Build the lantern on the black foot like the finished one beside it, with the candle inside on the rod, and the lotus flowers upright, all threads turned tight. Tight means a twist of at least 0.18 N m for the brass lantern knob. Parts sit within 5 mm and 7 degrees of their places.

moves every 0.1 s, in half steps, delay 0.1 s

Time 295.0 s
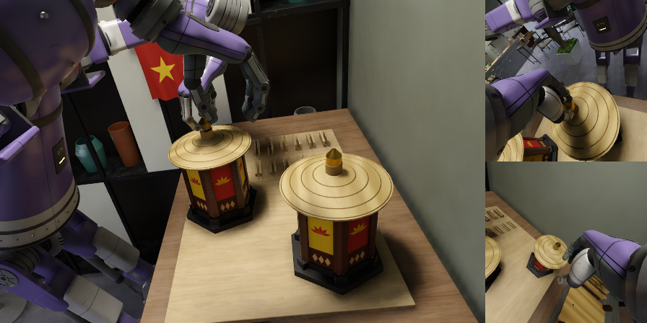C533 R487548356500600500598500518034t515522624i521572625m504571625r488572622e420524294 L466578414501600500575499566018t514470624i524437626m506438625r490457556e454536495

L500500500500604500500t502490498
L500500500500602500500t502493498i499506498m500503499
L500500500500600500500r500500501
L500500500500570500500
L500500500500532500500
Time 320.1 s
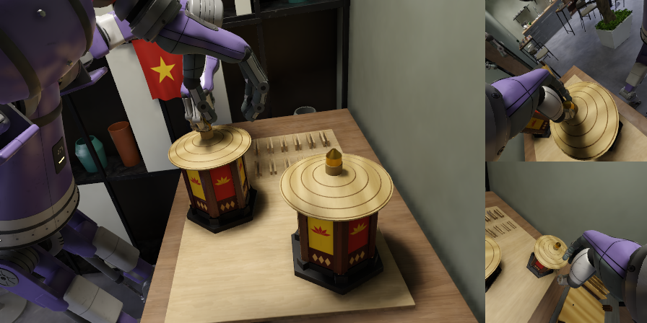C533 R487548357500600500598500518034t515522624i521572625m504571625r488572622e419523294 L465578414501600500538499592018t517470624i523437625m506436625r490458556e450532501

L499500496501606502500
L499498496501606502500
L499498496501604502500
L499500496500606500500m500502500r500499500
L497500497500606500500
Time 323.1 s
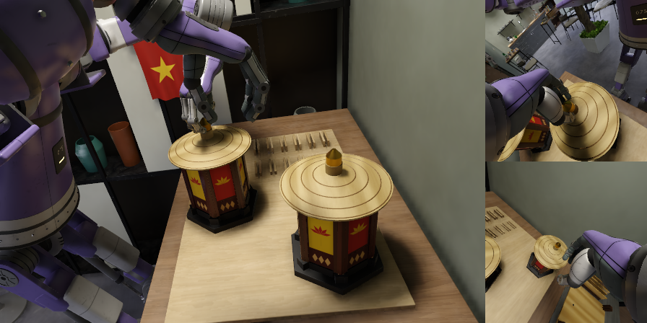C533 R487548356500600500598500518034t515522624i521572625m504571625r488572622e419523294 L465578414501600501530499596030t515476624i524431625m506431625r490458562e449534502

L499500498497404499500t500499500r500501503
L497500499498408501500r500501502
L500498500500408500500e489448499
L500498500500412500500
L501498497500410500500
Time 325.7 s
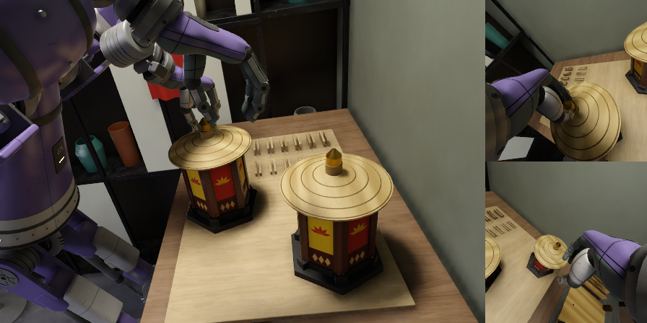C533 R487548356500600500598500518034t515522624i521572625m504571625r488572622e419523294 L465578414500600500426499433018t515470624i524438626m506437625r490460565e455507467

Lt502479493i498511497m500511496r500500497
Li498511496
L500500500500510500500r500500497
L500498500500534500500
L500498500502556499500r500499497
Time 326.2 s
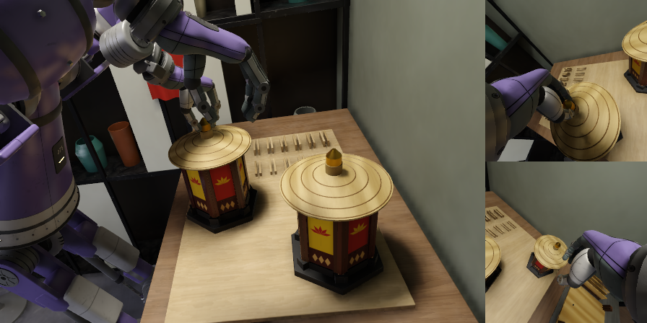C533 R487548356500600500598500518034t515522624i521572625m504571625r488572622e419523294 L465578414500600500422500437017t515469624i524438625m506437625r490460560e455507467

L500498500500566500500
L500498500500568500500
L500498500500568500500r500499498
L500498500500568500500
L500498500500568500500
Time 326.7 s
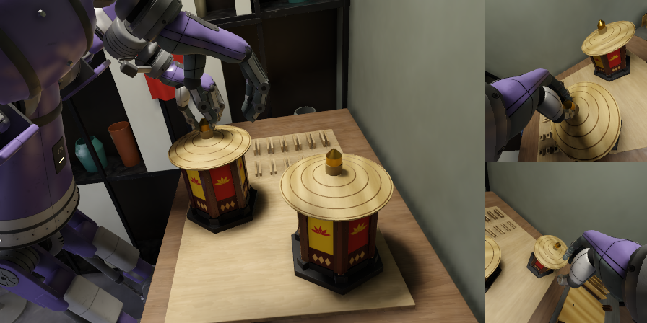C533 R487548356500600500598500518034t515522624i521572625m504571625r488572622e419523294 L465578414500600501400500491017t515470624i524438625m506437625r490459557e453509481

L500498500500564500500r500498499
L500498500498556501500
L500498500498550501500
L500498500500546500500
L500498500500546500500
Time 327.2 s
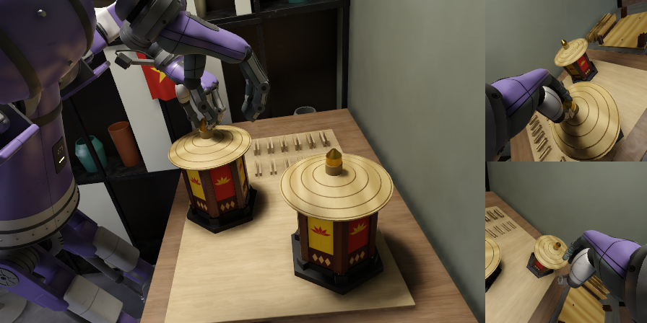C533 R487548357500600500598500518034t515522624i521572625m504571625r488572622e419523294 L465578414500600500411500546017t516470624i524438625m506437625r490457555e446516500

L500498500500544500500
L500498500500546500500
L500498500500546500500
L500498500500546500500
L500498500500546500500
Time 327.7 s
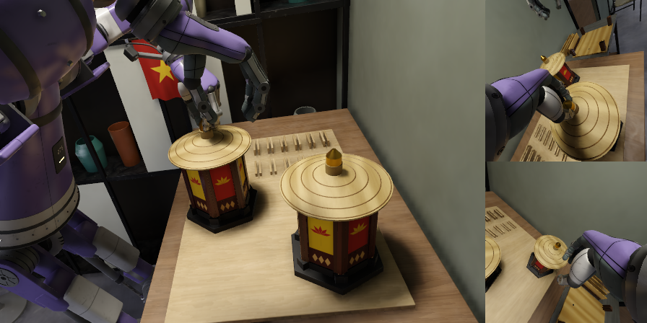C533 R487548356500600500598500518034t515522624i521572625m504571625r488572622e419523294 L465578414500600501434500575017t516470624i524438625m506437625r490457555e443519506

L500498500500546500500
L500498500500546500500
L500498500500546500500
L500498500500546500500t500479493i499510497
L500498500500546500500
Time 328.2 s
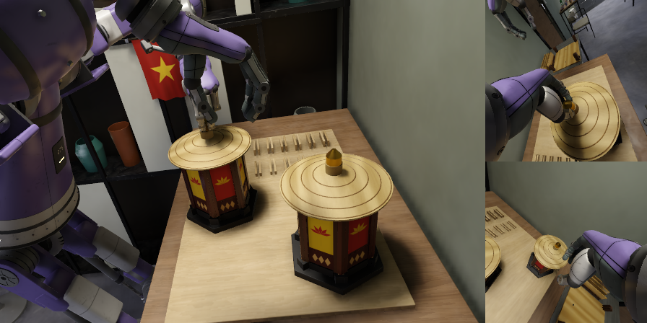C533 R487548356500600500598500518034t515522624i521572625m504571625r488572622e419523294 L465578414501600500470500595017t516470624i524438625m506437625r490457555e442523509

L500498500500546500500
L500498500500546500500
L500498500500546500500t500478492m499511495
L499498498500546500500
L499498498500546500500t501477492m499512495
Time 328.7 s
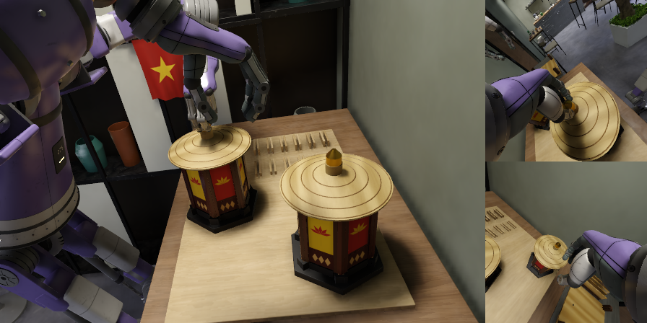C533 R487548356500600500598500518034t515522624i521572625m504571625r488572622e419523294 L466578414500600500511500599016t515469624i525439625m506437625r490457555e445529507

L500498500500546500500t502474490i497512496m500513494
L500498500500546500500t502471488i497513495m500514493
L499498498502546499500t502470488i497514495m500515493
L499498498502546499500m499515493
L499498498500546500500
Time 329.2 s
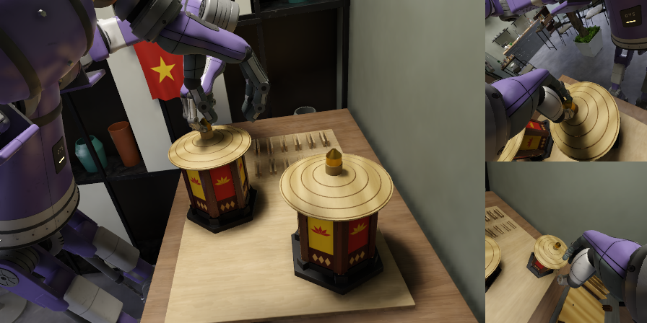C533 R487548357500600500598500518034t515522624i521572625m504571625r488572622e419523294 L466578414500600500550500587016t515469624i525439625m507437625r490457555e450534500

L500498500500546500500
L500498500500546500500
L499498498500546500500
L497498499500546500500
L497498499502544499500
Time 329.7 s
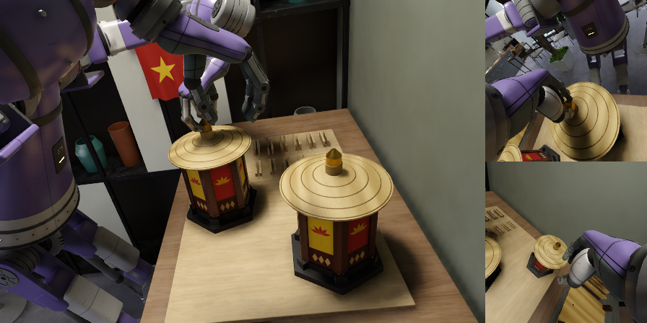C533 R487548356500600500598500518034t515522624i521572625m504571625r488572622e419523294 L466578414500600499581501559016t515469624i525439625m506438625r490457555e455537491

L497498499502546499500
L498498501500546500500
L498498501500546500500
L498498501501546497500
L497498499501546497500
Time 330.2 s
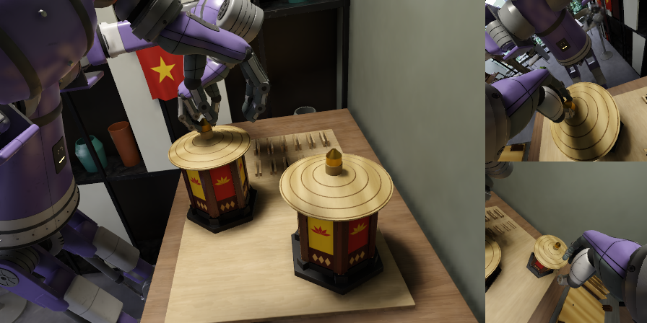C533 R487548356500600500598500518034t515522624i521572625m504571625r488572622e419523294 L466578414499600499598501521016t516469624i525439625m506438625r490457555e459539481

L498498501502546499500
L500498500500546500500
L500498500500546500500
L498498501502540499500t498470487m500513494
L498498501502522499500
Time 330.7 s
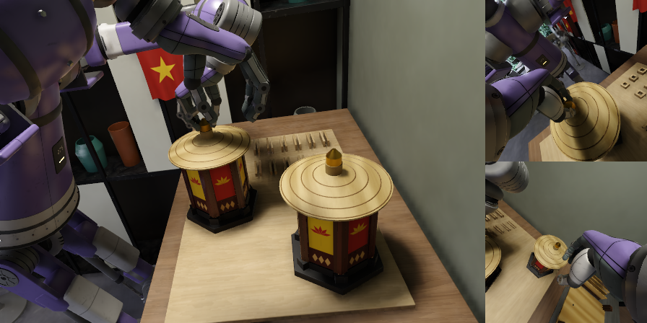C533 R487548356500600500598500518034t515522624i521572625m504571625r488572622e419523294 L466578413499600499598500480015t519469624i524438626m506439625r490457555e461539471

Lt496470487
hold
hold
L500498500500490500500t496482494i498509497m500508497e499486509
L500498500500478500500t499497499i500502499m500501499e497484518
L498498501500472500500t500501500i500499500m500499500
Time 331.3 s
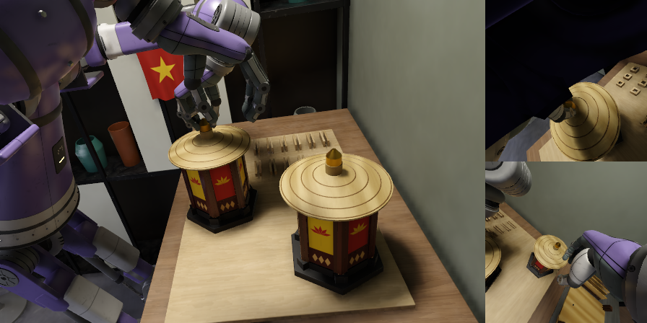C533 R487548356500600500598500518034t515522624i521572625m504571625r488572622e419523294 L466578413499600500597500478016t519469624i524438626m506439625r490457555e461538470

L498500501500466500500t501501500i500498500m500499500
L500500500500444500500t501501500i500498500m500499500
L501500502500422500500t501501500i500497500m500498500e483500564
L501500502500410500500t499505500i500494500m500494500r500501503
L501498502500406500500t497505500i499495500r500503506
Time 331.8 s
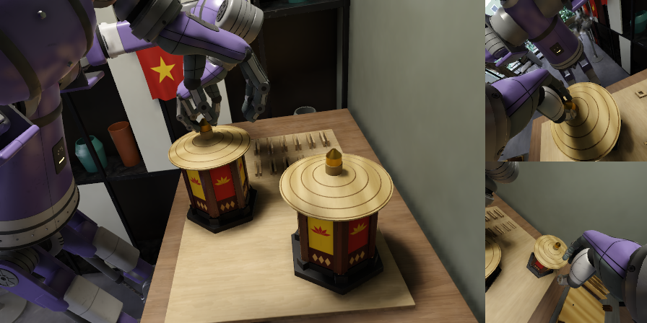C533 R487548356500600500598500518034t515522624i521572625m504571625r488572622e419523294 L465578413500600500596500529023t519473625i525435626m506436625r490457555e458537484

L500500500500404500500t497503500r500502507e466496583
L500500500499406498500t497500500r500502506
L500500500499406498500r500501505e457482575
L500498500498408501500
L500498500498404501500
